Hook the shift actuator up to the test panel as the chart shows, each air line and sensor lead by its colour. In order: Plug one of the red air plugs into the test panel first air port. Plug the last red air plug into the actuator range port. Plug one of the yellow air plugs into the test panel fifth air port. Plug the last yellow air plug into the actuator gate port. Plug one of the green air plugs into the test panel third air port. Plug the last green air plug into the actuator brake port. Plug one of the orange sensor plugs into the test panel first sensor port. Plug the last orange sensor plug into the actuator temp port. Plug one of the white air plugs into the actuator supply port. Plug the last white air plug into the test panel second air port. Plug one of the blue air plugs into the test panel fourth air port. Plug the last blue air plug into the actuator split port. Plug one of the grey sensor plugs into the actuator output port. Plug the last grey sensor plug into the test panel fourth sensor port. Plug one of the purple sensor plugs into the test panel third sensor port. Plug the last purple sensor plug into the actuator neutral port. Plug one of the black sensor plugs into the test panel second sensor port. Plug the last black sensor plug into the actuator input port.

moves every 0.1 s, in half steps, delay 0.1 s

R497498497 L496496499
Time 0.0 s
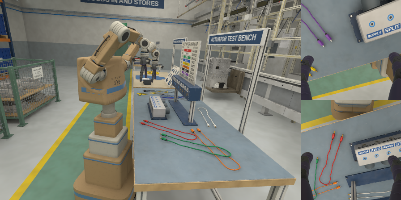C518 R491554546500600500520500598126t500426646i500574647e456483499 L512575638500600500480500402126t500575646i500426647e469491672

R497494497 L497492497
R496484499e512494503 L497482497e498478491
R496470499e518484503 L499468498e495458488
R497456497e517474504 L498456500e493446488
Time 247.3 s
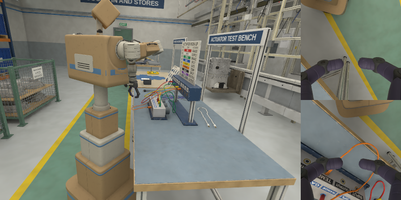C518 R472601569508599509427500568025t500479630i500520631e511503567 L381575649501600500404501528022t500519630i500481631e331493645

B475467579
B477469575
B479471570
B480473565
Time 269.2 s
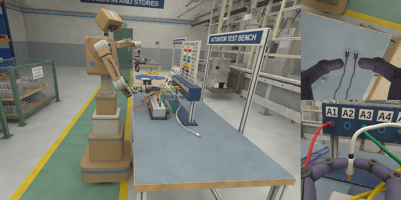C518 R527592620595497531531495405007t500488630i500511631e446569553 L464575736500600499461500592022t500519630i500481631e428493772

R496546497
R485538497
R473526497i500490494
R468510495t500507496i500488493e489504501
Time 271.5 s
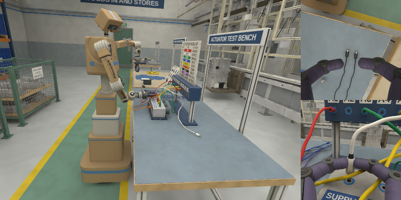C518 R520604618595495531531498405007t500488630i500511631e439574558 L463575736500600499461500592022t500519630i500481631e428493772

R497506499
hold
hold
hold
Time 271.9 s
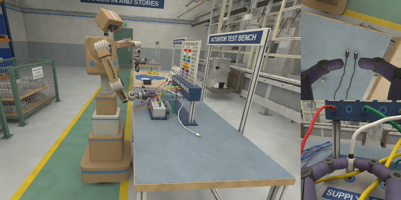C518 R520605618595495532531497405007t500488630i500511631e438574559 L463575736500600499461500592022t500519630i500481631e428493772

R498506497t500515490i500477484
R498510497t500515489i500476483
R496514497
R496514497
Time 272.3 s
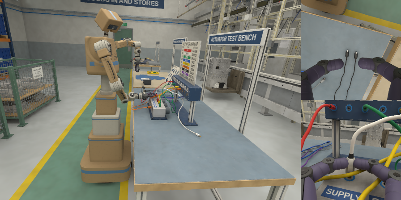C518 R520606618595495532532497405007t500488630i500511631e438574560 L463575736500600499461500592022t500519630i500481631e428493772

R496516497
R496520497
hold
hold
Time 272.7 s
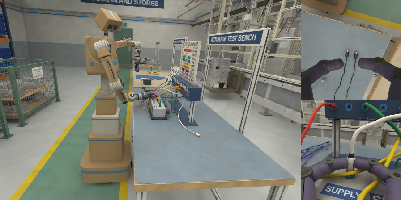C518 R520608618595494532532497405007t500488630i500511631e437575562 L463575736500600499461501592022t500519630i500481631e428493772

hold
hold
hold
hold
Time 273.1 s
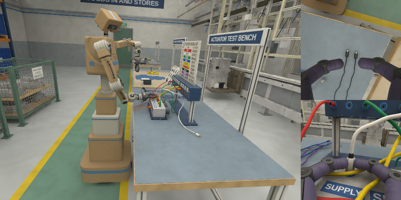C518 R520608618595495532532497405007t500488630i500511631e437575562 L463575736500600499461500592022t500519630i500481631e429493772

R496500497
R496492497
R496490497502502499500
hold
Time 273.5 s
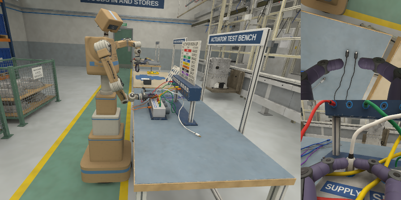C518 R520608618595496532532497405007t500488630i500511631e438575560 L464575736500600499461500592022t500519630i500481631e428493772

hold
hold
R496496497502500499500
hold
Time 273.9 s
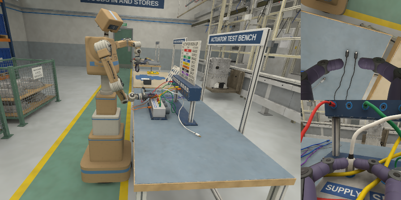C518 R520607618595495531531497405007t500488630i500511631e437575560 L463575736500600499461500592022t500519630i500481631e428493772

hold
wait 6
R499498498500500500500t500513491i500479486
Rt500505496i500490493
Rt500495500i500504498
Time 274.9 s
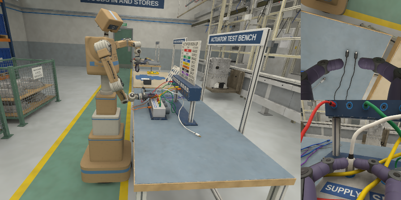C518 R520607618595496532532497405007t500488630i500511631e438574560 L463575736500600499461500592022t500519630i500481631e428493772

Rt500492501i500508500
Rt500492501i500509500
R496498497t500495500i500508501
Rt500499499i500506500
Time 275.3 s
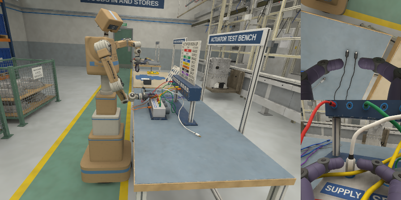C518 R520607618595496532532497405021t500480631i500518630e438574560 L463575736500600499461501592022t500519630i500481631e428493772

hold
hold
hold
Ri500501501
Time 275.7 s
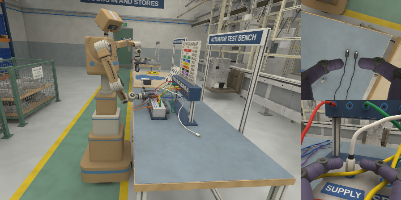C518 R520607618595496532532497405025t500480630i500521630e438574560 L463575736500600499461500592022t500519630i500481631e428493772

Ri500500501
R496492497
R496482497502502499500i500499500
R496482497503502498500i500499500
R498490497i500499500
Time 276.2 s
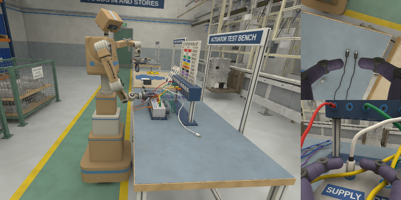C518 R520605618595495531531497405024t500480630i500521631e438574559 L463575736500600499461500592022t500519630i500481631e428493772

Ri500499500
Ri500499500
Ri500499500
Ri500498500
Rt500504500i500495500
R499496498500500500500i500495500
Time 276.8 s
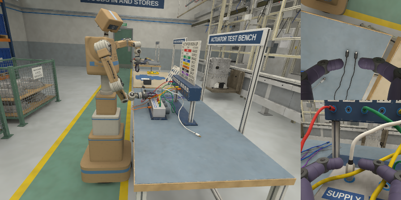C518 R520605618595495531531498405020t500481630i500518631e438574559 L463575736500600499461500592022t500519630i500481631e428493772

Rt500504500i500495500
Rt500503500i500495500
Rt500503500i500495500
Rt500503500i500495500
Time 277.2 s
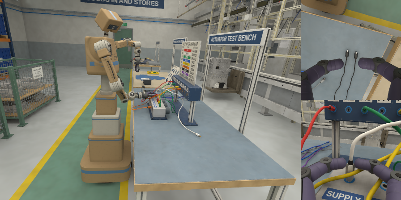C518 R520604618595495531531497405010t500486630i500512631e438574559 L463575736500600499461500592022t500519630i500481631e428493772

Rt500504500i500495500
Rt500504500i500495500
Rt500504500i500500499
Rt500503498i500493496
Rt500509494i500484490
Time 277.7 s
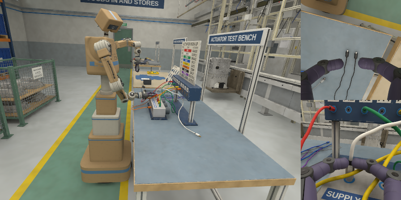C518 R520604618595495531531497405004t500489631i500509632e438574559 L463575736500600499461500592022t500519630i500481631e428493772

Rt500513490i500477484
Rt500515489i500476483
hold
hold
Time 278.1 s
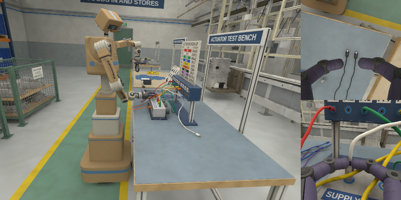C518 R520604618595495531531497405002t500490630i500507631e438574559 L463575736500600499461500592022t500519630i500481631e428493772

R497500499t500515489
R497504499
R497508499
R496510497
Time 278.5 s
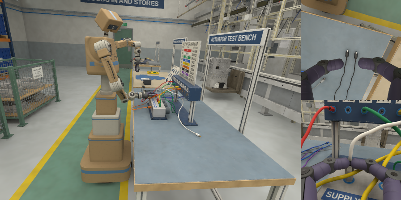C518 R520604618595494531531498405001t500490631i500507631e438574559 L463575736500600499461500592022t500519630i500481631e428493772

R496514497
hold
hold
hold
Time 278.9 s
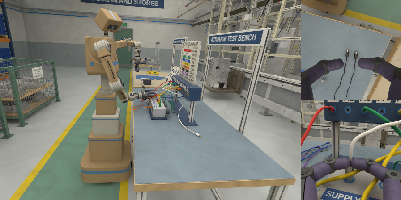C518 R520605618595494531531498405001t500490631i500507631e438574560 L463575736500600499461501592022t500519630i500481631e428493772

R496504497
R495498498
hold
hold
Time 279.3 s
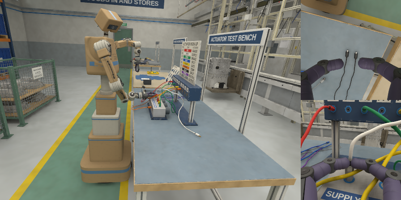C518 R520605618595495531531498405001t500490631i500507631e438574559 L464575736500600499461500592022t500519630i500481631e428493772

hold
hold
R497498499t500513490i500479484
Rt500505495i500491492
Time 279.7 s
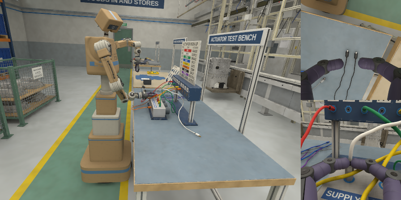C518 R520605618595495531531497405001t500490631i500507631e438574559 L463575736500600499461500592022t500519630i500481631e428493772

Rt500495499i500506498
Rt500490501i500512500
Rt500489502i500513501
Rt500493500i500512501
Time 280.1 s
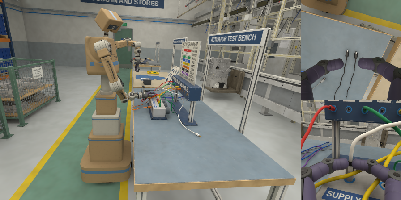C518 R520605618595495531531497405014t500484630i500514630e438574559 L463575736500600499461501592022t500519630i500481631e428493772

Rt500499499i500508500
Ri500505500
hold
Ri500501501
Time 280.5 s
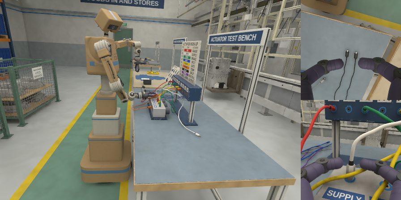C518 R520605618595495531531498405026t500480630i500523630e438574559 L463575736500600499461500592022t500519630i500481631e428493772

Ri500500501
Ri500499501
hold
R479496491i500498500
R447494479i500498500
R424480467497496502500i500498500
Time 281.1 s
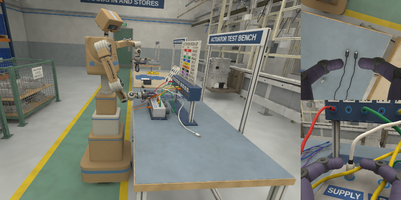C518 R515604617595495531531497405024t500481630i500521631e435575556 L464575736500600499461500592022t500519630i500481631e428493772

R421452457488490507500i500498500
R436438439477482513500
R460440412462474519500
R479454393451470523500e524358338
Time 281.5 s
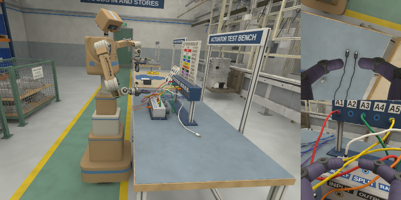C518 R502596607592508539540489409022t500481630i500519631e435568537 L463575736500600499461501592022t500519630i500481631e428493772

R487466382444470522500e509332353
R488476376441470521500
R489486378439470522500
R490494380437470523500
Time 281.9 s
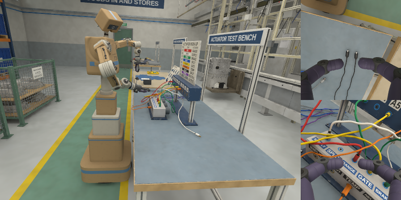C518 R499591580576544547564461434022t500481630i500519631e433528503 L463575735500600500461500592022t500519630i500481631e428493772

R491500377437470526500
R493506376438470528500
R493512373437468531500
R494516379440468531500
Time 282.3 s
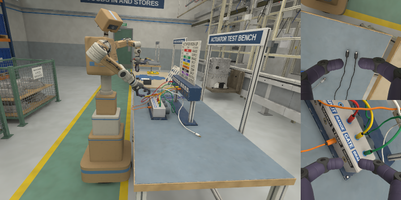C518 R497593557559572537580452465022t500481630i500519631e423512497 L463575735500600500461500592022t500519630i500481631e428493772

R497520380442468535500
R498526382444468538500
R500534385446472544500
R505542399450480546500
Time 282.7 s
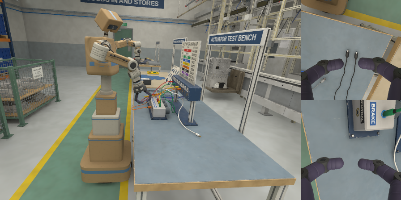C518 R496599531532594514594467503022t500481630i500519631e427511498 L464575735500600500461500592022t500519630i500481631e428493772

R511552409453490547500e621528556
R512544436461496538500e604524559
R507518468477500520500
hold
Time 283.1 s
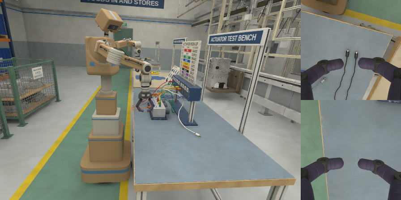C518 R498609514504599489599498516022t500481630i500519631e448517507 L464575735500600500461500592022t500519630i500481631e428493772

hold
hold
hold
hold
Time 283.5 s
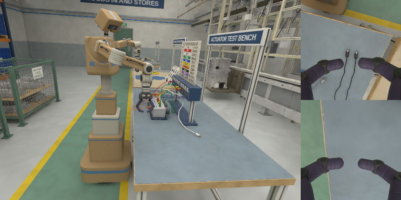C518 R498609514502599486599500515022t500481630i500519631e450517509 L463575735500600500461500592022t500519630i500481631e428493772

R499496503
hold
hold
hold
R498498501 B500498501
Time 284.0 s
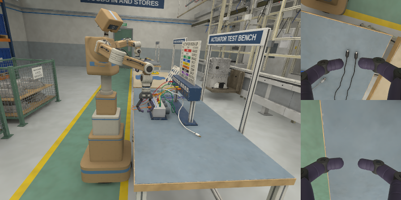C518 R498609514502599486599500515022t500481630i500519631e450517509 L463575735500600500461500592022t500519630i500481631e428493772

B501491506
B502481514
B503470522
B503460528
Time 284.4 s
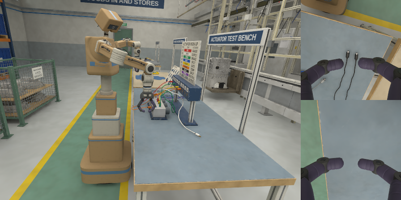C518 R502608512503599486598500518022t500481630i500519631e457518504 L462575732500600499458501591022t500519630i500481631e425493766

B504452534
B506444540
B507438544
B507433547
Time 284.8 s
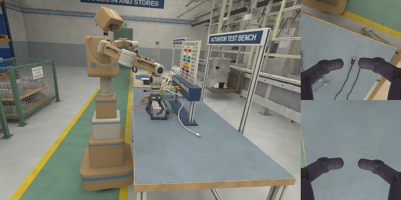C518 R517609504504599486596500527022t500481630i500519631e471518493 L457575719500600500451500587022t500519630i500481631e418493752

B508431548
B508432548
B507434547
B507436545
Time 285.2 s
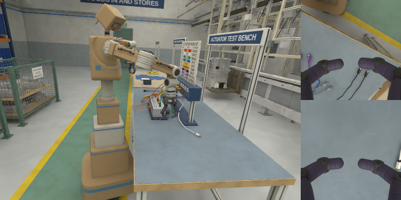C518 R542609493506599487592500540022t500481630i500519631e497518477 L452575699500600500439500579022t500519630i500481631e409493726

B506444540
B505450536
B504458530
B503468522
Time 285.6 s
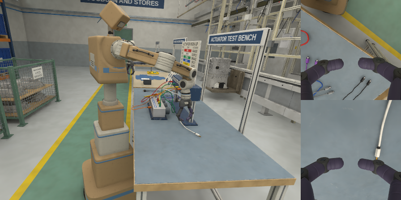C518 R564609488507599488586500551022t500481630i500519631e522518466 L450575681500600500430500571022t500519630i500481631e403493702

B502479514
B501489507
hold
hold
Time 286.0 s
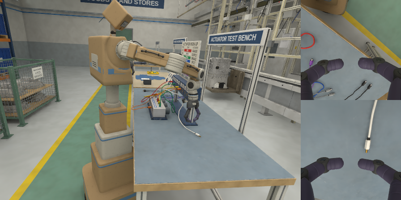C518 R573609487508599488584500555022t500481630i500519631e532517462 L450575674500600500426500568022t500519630i500481631e402494693

hold
hold
R514518503t500498500i500502500
R531538511
